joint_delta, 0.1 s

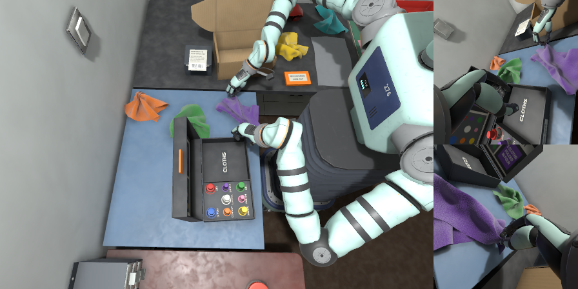R joints 52 70 -73 121 46 -54 72, 438 -197 50, 1 1 -100, 90 43 2, 0, tips 13 42 103, 18 53 104, 4 54 105. L joints 50 42 -41 126 77 -103 70, 430 69 173, 0 0 -100, -82 58 0, 30, tips 13 -18 104, 17 -60 105, 4 -60 106. Torso joints 267. Base. Camera 539 379 870, -2 -39 -92, -100 1 2

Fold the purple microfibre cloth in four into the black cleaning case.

R492514518540506428582500t504521488i499487495m500490495 L500500500500500500500499t500500500i500500500m500500500 B500500500
